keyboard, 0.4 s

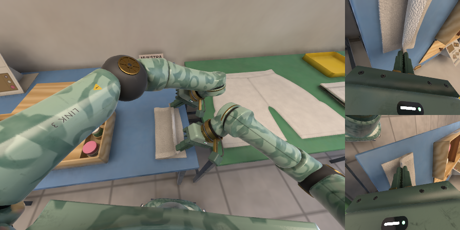R 28 425 164, -65 76 -8, -75 -65 -8, 3. L 6 429 368, -64 74 18, -76 -64 -7, 3. Base. Head 4 54. Camera 486, 0 81 59, 100 0 0

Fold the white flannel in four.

R> d1 f1 L> d1 f2 x3
